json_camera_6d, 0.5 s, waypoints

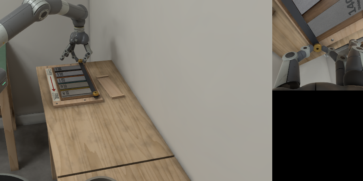R -333 -191 2129, -4 88 47, -96 -16 22, 24, tips 0 -25 176, 30 106 171, 0 22 178, -30 104 172. Base. Camera 911, 4 -88 -47
{"arm": {"position": [-0.333, -0.191, 2.129], "rotation": [-0.272, 0.447, -0.852, -0.962, -0.159, 0.223], "gripper": 0.024, "thumb": [0.000, -0.025, 0.176], "index": [0.030, 0.106, 0.171], "middle": [0.000, 0.022, 0.178], "ring": [-0.030, 0.104, 0.172]}, "base": [0.000, 0.000, 0.000]}

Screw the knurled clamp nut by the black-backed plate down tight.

{"arm": {"position": [-0.333, -0.191, 2.130], "rotation": [-0.957, 0.101, -0.273, -0.288, -0.461, 0.839], "gripper": 0.010, "thumb": [0.000, -0.014, 0.172], "index": [0.030, 0.098, 0.175], "middle": [0.000, 0.006, 0.172], "ring": [-0.030, 0.095, 0.176]}, "base": [0.000, 0.000, 0.000]}
